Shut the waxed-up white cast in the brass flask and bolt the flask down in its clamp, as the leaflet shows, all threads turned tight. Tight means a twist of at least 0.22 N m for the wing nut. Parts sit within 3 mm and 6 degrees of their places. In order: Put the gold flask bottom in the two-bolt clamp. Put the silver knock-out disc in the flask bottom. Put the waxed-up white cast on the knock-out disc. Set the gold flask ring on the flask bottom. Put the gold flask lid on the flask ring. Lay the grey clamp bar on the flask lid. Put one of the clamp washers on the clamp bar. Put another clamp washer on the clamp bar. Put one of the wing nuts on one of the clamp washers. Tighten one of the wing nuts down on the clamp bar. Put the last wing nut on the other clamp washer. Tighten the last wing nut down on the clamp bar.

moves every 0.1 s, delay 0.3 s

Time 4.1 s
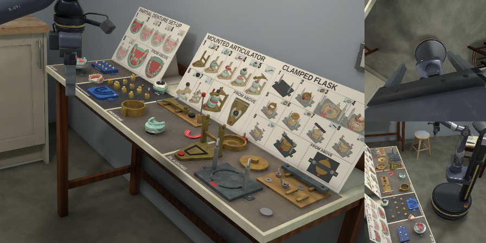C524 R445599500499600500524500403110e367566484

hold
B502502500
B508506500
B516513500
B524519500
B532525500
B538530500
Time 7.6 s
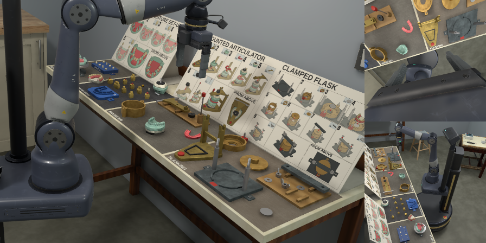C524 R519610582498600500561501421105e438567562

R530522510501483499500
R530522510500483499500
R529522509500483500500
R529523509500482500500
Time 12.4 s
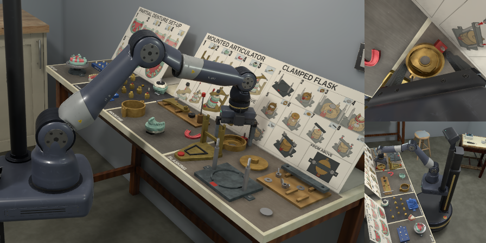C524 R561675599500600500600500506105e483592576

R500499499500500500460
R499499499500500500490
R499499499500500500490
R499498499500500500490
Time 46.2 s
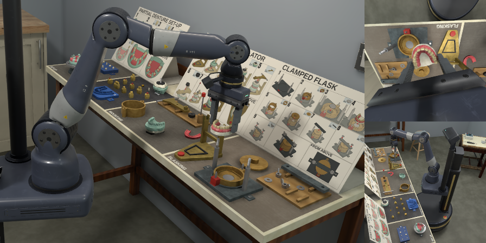C524 R546639551498600501424498565064e462575555

R506538490499507499500
R502542496
R500532499500500500500
R499514500
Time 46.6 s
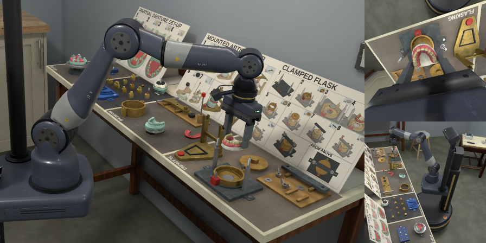C524 R553647540498600501440498580064e471581551

hold
hold
hold
hold
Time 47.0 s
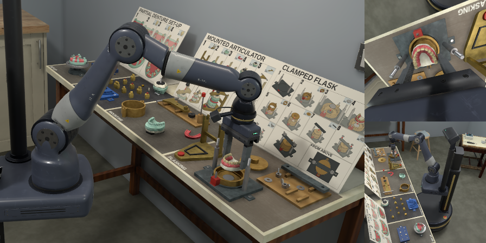C524 R554660539498600501442498581064e474582550

hold
R499499501
hold
R499499501
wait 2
R499507500
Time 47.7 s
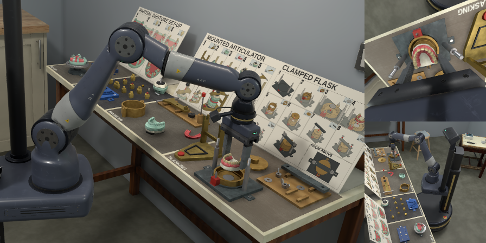C524 R554660539498600501442498581064e473582551

R499513500
R499510500
hold
hold
hold
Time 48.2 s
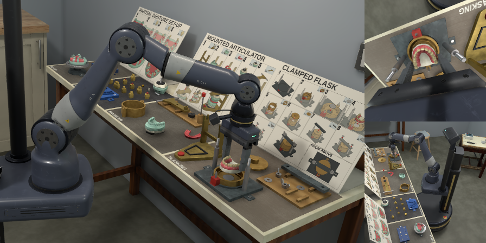C524 R554663540498600501442498581064e474583551

R499500499
R499501499
R500503499
R500504500
R499505500
R499506500
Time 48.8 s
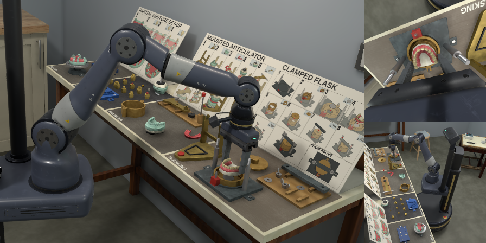C524 R554664539498600501442498581064e475583550

R499506500
R499505500
hold
hold
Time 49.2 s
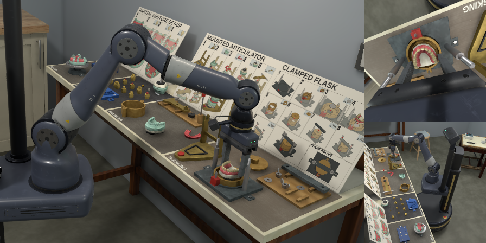C524 R554667539498600501442498581064e475584550

hold
R500499500500500499510
R500499500500500499508
hold
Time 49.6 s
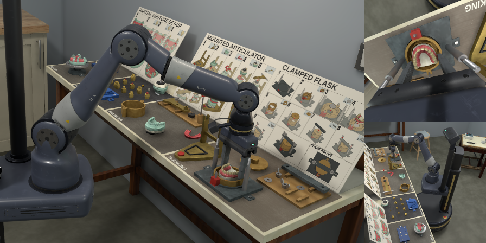C524 R554668539498600501442498581064e475584550

hold
R499496500
R499489500
R499478500
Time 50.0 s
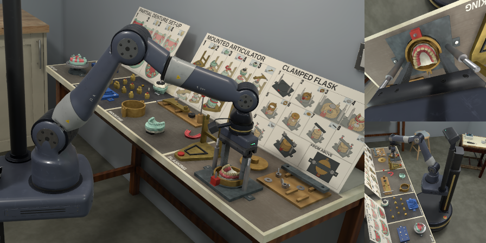C524 R554668540499600501442499581072e475583550

R499466499
R498456500
R498449501500499501500
R492458510500495501500
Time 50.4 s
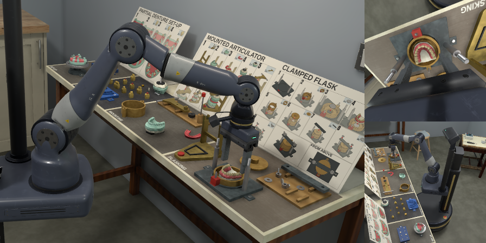C524 R554662540499600501442499581072e474583551

R481479526500490500500
R472494539500486500533
R470502543500486500500
R470506543500486500500
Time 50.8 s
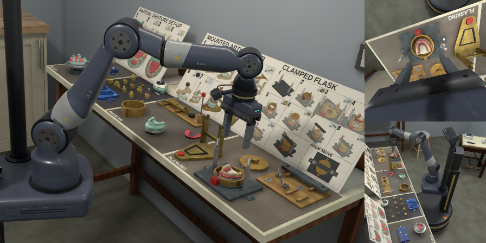C524 R550643545499600500436499576072e467578553

R470506543500486500500
R470506543501486500500
R470506542501486500500
R470506543500486500500
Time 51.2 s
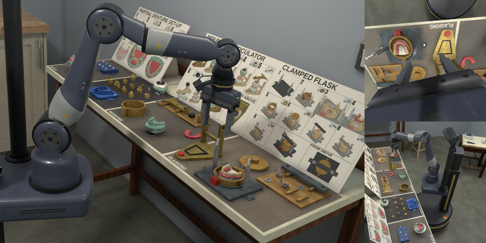C524 R538645561499600500422499563076e457573558

R470506543500486500500
R470506543501486501500
R470506543501486501500
R470507543501486500500
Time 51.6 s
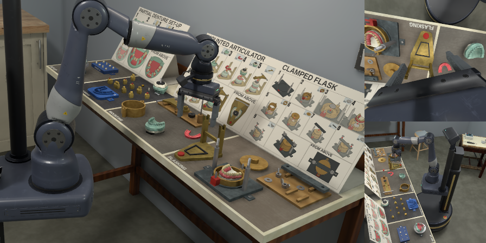C524 R522648581499600499409500542105e443568563

R470507543501486500500
R470506543500486501500
R471506543500486501500
R471506543501486500500
